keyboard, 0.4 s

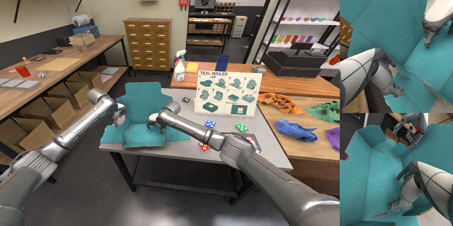R -94 647 546, 0 100 1, -89 -1 45, 51, tips 11 4 134, 16 95 135, 7 47 80, -11 43 72. L -293 586 566, -7 99 -16, -35 -17 -92, 49, tips 11 -6 134, 15 -95 135, 7 -47 80, -11 -44 72. Base. Head 3 42. Camera 664, 0 68 74, 100 0 0

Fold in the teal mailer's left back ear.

R> x15 thumb 0 2 0 index 0 0 1 L> d50 f21 w15 i3 l1 index 1 0 0
